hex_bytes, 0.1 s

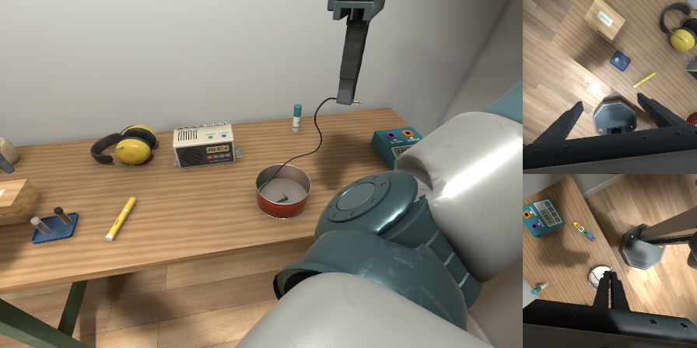R 144 216 410, 3 99 -12, -45 -9 -89, 5. L -442 276 245, 0 100 0, 56 0 83, 128. Camera 536, 0 70 71, 100 0 0

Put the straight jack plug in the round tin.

7B78A78938107F38D2FF38017FA800800800800000
